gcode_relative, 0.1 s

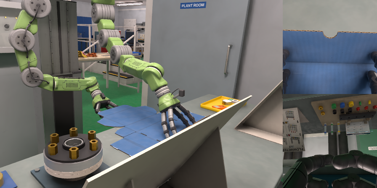R 354 7 832, 83 -16 -54, 19 98 0, 0, tips 0 0 146, 18 11 108, -18 11 108, -18 -11 108. L 759 16 906, 63 -1 -77, -1 -100 0, 126, tips 18 74 147, 18 -74 147, -18 -77 146, -18 75 146. Base. Camera 1145 -712 1269, -61 74 -27, 76 65 5

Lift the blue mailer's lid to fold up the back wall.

T1 G91 G1 X13.9 Y-0.2 Z4.6
T2 M100 (middle) 0.0 1.1 0.0
